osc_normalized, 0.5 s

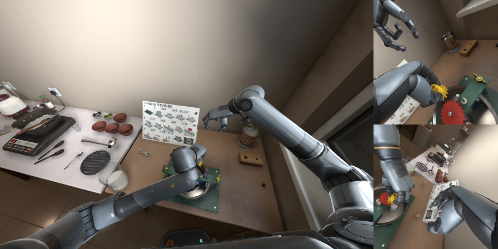R 530 -167 352, 1 1 -100, 42 91 1, 44, tips 17 17 124, 26 77 125, 6 77 124, -13 40 67. L 424 -86 237, 5 -4 -100, -83 56 -6, 15, tips 17 -29 124, 25 -61 125, 6 -60 124, -14 -43 56. Base. Head -4 46. Camera 130 -6 799, 69 -5 -72, -7 -100 0

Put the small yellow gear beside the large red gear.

[0.000, 0.000, 0.000, 0.000, 0.000, 0.000, 0.09, 0.000, 0.000, 0.000, 0.000, 0.000, 0.000, 0.000, 0.000, 0.000, 0.000, 0.000, 0.000, -0.198, -0.095, 0.010, -0.002, 0.000, -0.017, 0.99, 0.000, 0.000, 0.000, 0.000, 0.000, 0.000, 0.000, 0.000, 0.000, 0.000, 0.000, 0.000, 0.000, 0.000, 0.000, 0.000, 0.000]
